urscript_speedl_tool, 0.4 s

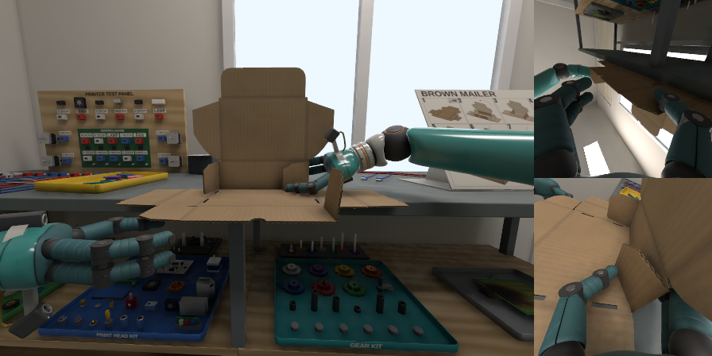R 53 77 454, -92 38 10, -4 -34 94, 26, tips 0 -16 144, 12 31 148, -12 23 147. L -145 110 255, 86 4 51, -51 2 86, 86, tips 0 53 145, 12 -50 146, -12 -51 147. Base. Head 2 8. Camera 896, 0 14 99, 100 0 0

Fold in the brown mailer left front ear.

speedl(in_tool([0.000, 0.000, 0.000, 0.00, 0.00, 0.00]), a=5) # right
rq_move(234) # right
set_thumb([0.000, 0.000, 0.000]) # right
set_index([0.000, 0.000, 0.000]) # right
set_middle([0.000, 0.000, 0.000]) # right
speedl(in_tool([-0.112, -0.008, -0.011, 0.60, 0.31, 0.09]), a=5) # left
rq_move(80) # left
set_thumb([0.000, 0.000, 0.000]) # left
set_index([0.000, 0.000, 0.000]) # left
set_middle([0.000, 0.000, 0.000]) # left
set_base([0.000, 0.000, 0.000])
set_head([0.00, 0.00])
